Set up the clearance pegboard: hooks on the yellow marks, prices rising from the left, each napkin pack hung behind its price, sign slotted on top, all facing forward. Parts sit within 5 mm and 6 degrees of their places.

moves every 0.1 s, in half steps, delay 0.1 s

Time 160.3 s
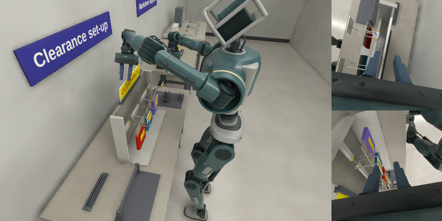C539 R508643523489591460597502478030e574625580 L450625462489587451402500522030e488569420

L516456440
L527468424e514452422
L534474413e524448414
L534476413e524460414
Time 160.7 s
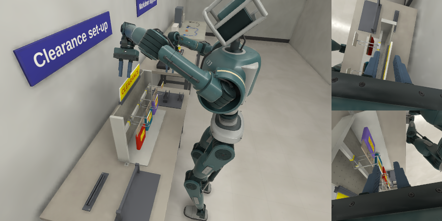C539 R508643523489591460597502478030e574625580 L453614449489587451402500522030e490559407

L531480422
L524484439
L516488459
L509492476
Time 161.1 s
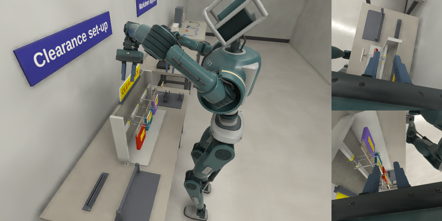C539 R508643523489591460597502478030e574625580 L459610432488587452402499522030e495553390

L505498490
L501500497
hold
hold
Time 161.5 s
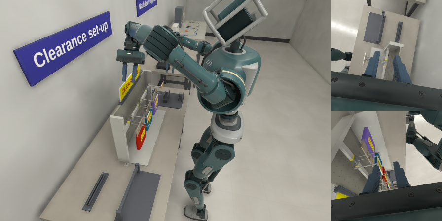C539 R508643523489591460597502478030e574625580 L461609429489587451402500522030e496553387

hold
hold
hold
hold
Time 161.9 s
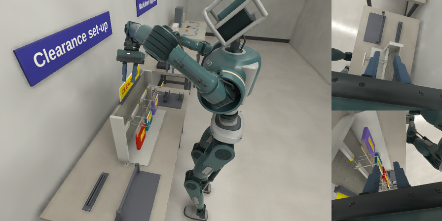C539 R508643523489591460597502478030e574625580 L460609429489587451402500522030e496553387

hold
hold
hold
hold
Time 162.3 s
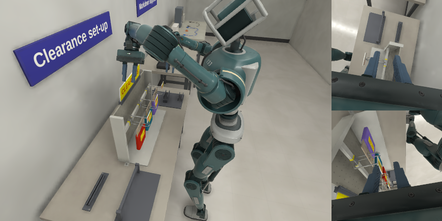C539 R508643523489591460597502478030e574625580 L460609429489587451402500522030e496553387

done
